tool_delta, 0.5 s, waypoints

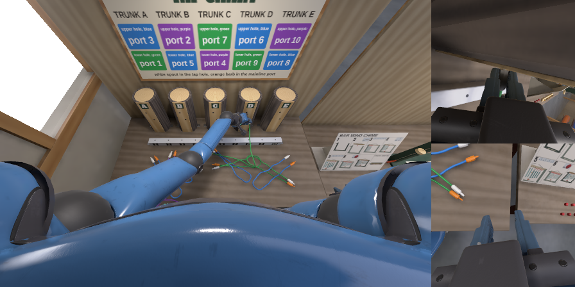R 549 643 119, 22 84 50, 91 -36 20, 36. L 205 734 550, 66 64 39, 70 -72 0, 15. Base. Head 0 62. Camera 1738, 0 88 47, 100 0 0

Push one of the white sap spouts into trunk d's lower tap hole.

R503501502500500500500 L502498503500500500485 B501500500
